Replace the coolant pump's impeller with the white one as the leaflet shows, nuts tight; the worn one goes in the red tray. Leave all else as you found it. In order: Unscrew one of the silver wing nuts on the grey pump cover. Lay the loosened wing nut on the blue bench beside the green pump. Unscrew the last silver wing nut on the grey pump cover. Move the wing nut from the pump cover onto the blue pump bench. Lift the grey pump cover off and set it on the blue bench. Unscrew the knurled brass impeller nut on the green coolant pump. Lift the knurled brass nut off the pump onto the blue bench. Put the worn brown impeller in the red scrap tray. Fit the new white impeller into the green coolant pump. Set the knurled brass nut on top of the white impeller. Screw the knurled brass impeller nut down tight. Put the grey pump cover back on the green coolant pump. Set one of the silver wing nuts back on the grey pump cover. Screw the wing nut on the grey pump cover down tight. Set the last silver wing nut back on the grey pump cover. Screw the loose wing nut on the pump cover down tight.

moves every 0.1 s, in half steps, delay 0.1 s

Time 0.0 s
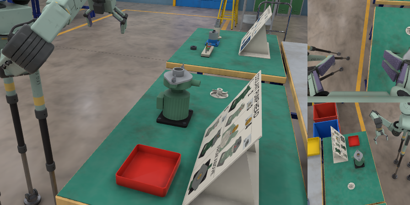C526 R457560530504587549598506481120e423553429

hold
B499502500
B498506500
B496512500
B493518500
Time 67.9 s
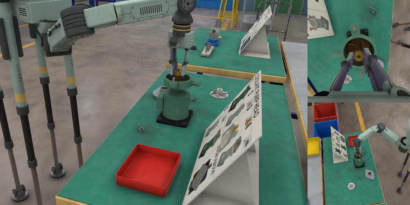C526 R526595513500600500406500535025e440550491

R500498500500390500500
R500498500500388500500
R500498500500388500500
R500498500500388500500
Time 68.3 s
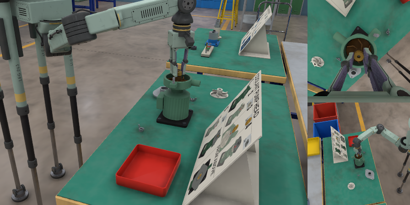C526 R526595513500600500410500457025e441554490

R500498500500388500500
R500498500502388499500
R500498500502390499500e502504499
R500498500500388500500
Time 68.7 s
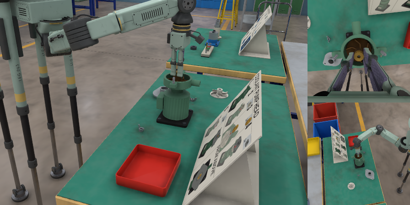C526 R525595513500600500469500405025e442558489

R500498500500388500500
R501498502500390500500e503504500
R501498502502392499500e497488503
R501498502502388499500
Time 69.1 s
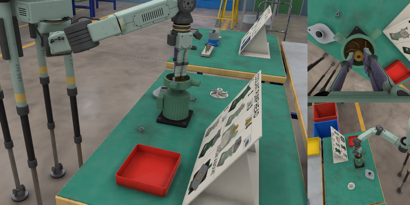C526 R525595513500600500547500412025e442559489

R501498502500388500500
R501498502500388500500e501498502
R501498502502388499500e496488501
R501498502500388500500
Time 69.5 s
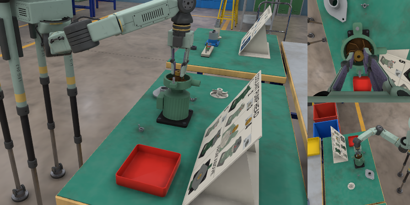C526 R525595513500600500597500474025e442558489

R501498502500388500500
R501498502500388500500e498496501
R500498503501388502500
R500498503501388502500
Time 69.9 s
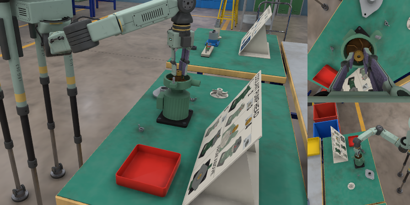C526 R526595513500600500585500552025e442558489

R500498503501388502500
R500498503500396500500
R500498503500434500500
R498498501500476500500
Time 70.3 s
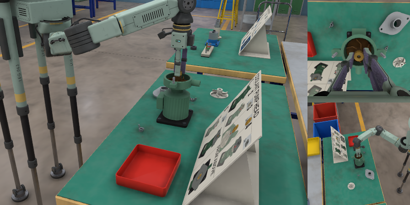C526 R526595513500600500522500598025e443561489

hold
hold
R500498503500512500510
R500498503500528500500
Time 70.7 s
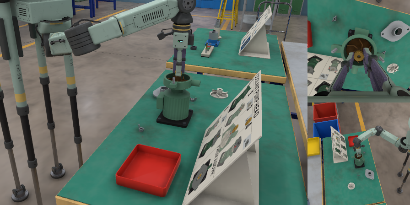C526 R526595513500600500511500599025e443561488

R500500500501562502500
R499502498501594502500
R499500498500606500500e488476502
R500500500500610500500
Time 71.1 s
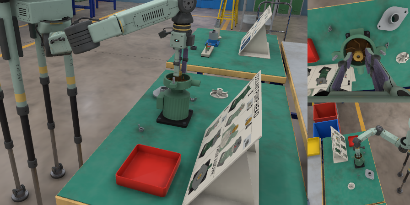C526 R526594513500600500551500586035e443559489

R500500500500612500500
R500500500500612500500
R500498500500612500500
R500498500500612500500
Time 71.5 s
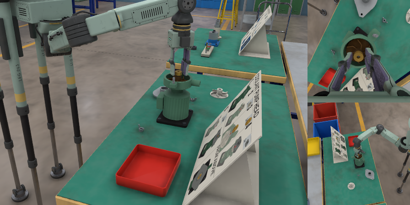C526 R526595513500600500597500523035e441554490

R500500500500610500500
R500500500500610500500
R500500500500612500500
R500500500500612500500e497494503
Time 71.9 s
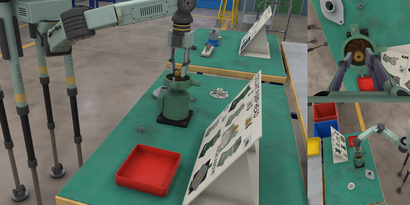C526 R526594513500600500584500445035e440550491

R500500500500610500500
R500500500500612500500e498496501
R500498500500610500500e500506497
R500500500500612500500
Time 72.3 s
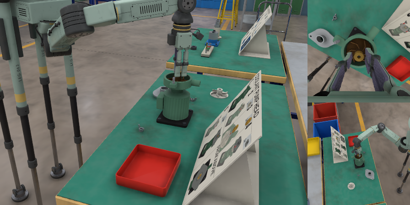C526 R526594513500600500518500402035e439548492

R502502499500610500500e499502498
R500500500500612500500e500504497
R500500500500610500500
R500500500500610500500e499502498
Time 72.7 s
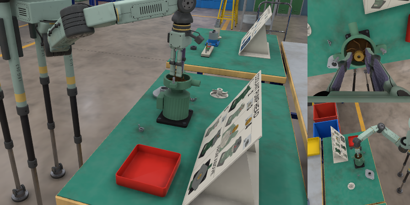C526 R526594513500600500441500420035e439549491

R500498500500610500500
R500502500500612500500e498498501
R500500500498610501500e502504499
R500500500500610500482
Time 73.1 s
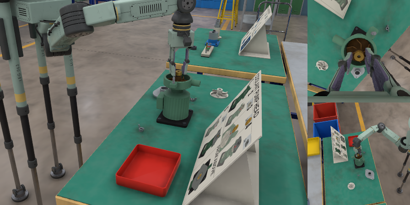C526 R526594513500600500401500488035e439548492

R500500500500612500500
R499500498500604500500
hold
R500498500500496500500
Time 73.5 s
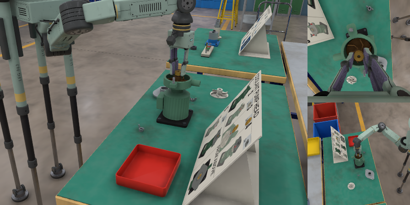C526 R526595513500600500422500562026e438545493

R500498500500442500500
R500498500500406500500e507528489
R500498500500390500500
R500498500500392500490
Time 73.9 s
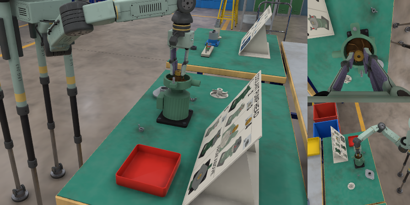C526 R526594513500600500406500534025e439547492

R500498500500390500500
R500498500500390500500
R500498500500390500500
R500496500500388500500
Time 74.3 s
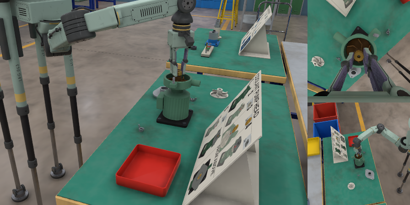C526 R526594513500600500410500457025e440553490

R500496500500390500500
R500496500500390500500
R500496500500390500500
R500496500500390500500e503506500
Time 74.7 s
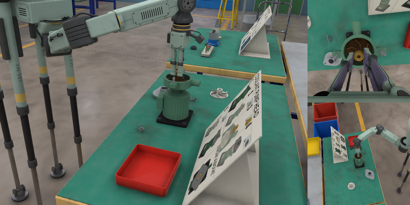C526 R525594513500600500470500405025e442557489

R501496502500388500500e498496501
R501496502500388500500
R501496502502388499500
R501496502502388499500e498494501
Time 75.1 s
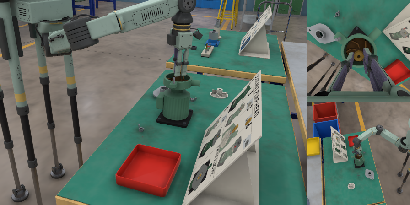C526 R525594513499600500547500412025e442558489

R501496502502390499500
R501494502500388500500
R501494502500388500500e503504500
R501494502502388499500e497488503
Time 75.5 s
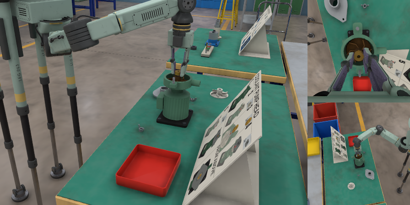C526 R526594513500600500597500474025e442558489

R501494502502388499500
R500494503500390500500
R500494503500390500500e501496502
R500494503500390500500e497488503
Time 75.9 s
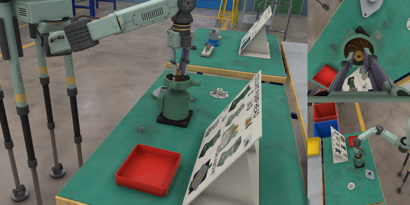C526 R526594513500600500585500553025e442559489

R500498500500390500500
R500500500501398502500
R500500500501434502500
hold
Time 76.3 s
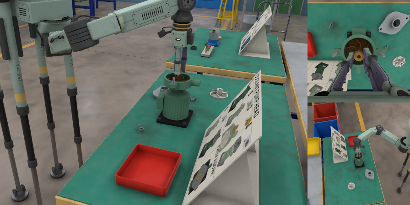C526 R526593513500600500523500597025e443559489

R500500500500496500500
hold
R500496500
R498480501
R499458498500504500500
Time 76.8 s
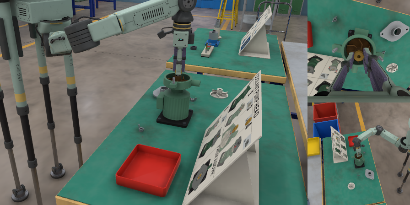C526 R526593513500600500512500599025e443559489

R497434484500520500500
R492424465500544500500
R484450440500568500500
R480490420500584500500
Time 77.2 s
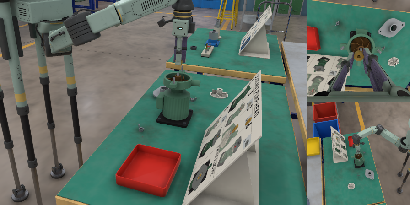C526 R525581510500600500527500596025e443553491

R480520413500592500500
R479532416498592501500
R479540419498594501500
R483548423499594498500
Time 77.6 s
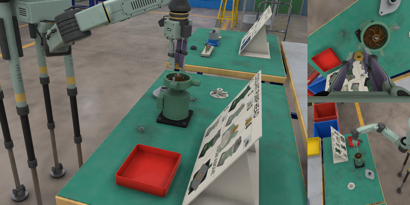C526 R520582493500600500579500561025e436552488

R485558432499594498500
R485564442500592500500
R487576453500594500500
R491582464500594500500
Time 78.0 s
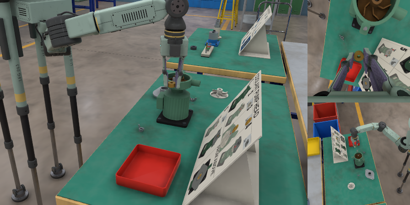C526 R517594478500600500600500496025e429555483

R494586474500594500500e483522486
R496588483500594500500
R498590491499592498500
R498592494500590500500
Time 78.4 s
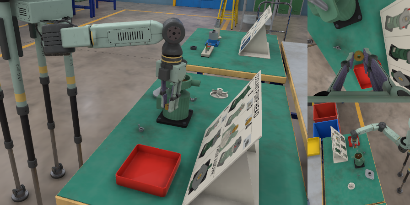C526 R515613472500600500575501433025e426561480

R499594496500580500500
R500592500500562500500
R500578500499536498500
R500554500499514498500
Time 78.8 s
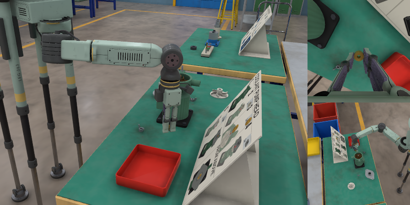C526 R515633471499600500527501404025e425568478

R500530500
R500516500
hold
R498500501
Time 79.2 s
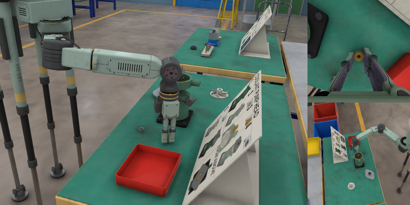C526 R515641471500600500521500402025e425572477

hold
hold
R502500499500500500510
hold
